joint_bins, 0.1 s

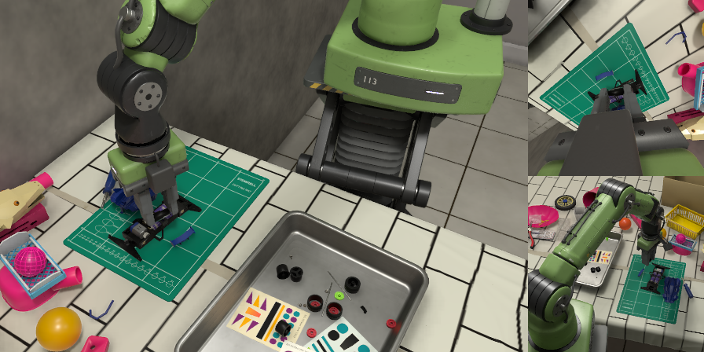R joints 32 66 -4 76 -5 39 -85, 430 -273 81, -1 0 -100, 81 -59 -1, 28. Torso joints 208. Camera 863 32 630, -69 -22 -69, -32 95 1

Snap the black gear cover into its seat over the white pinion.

129 137 124 116 122 130 114 0 128
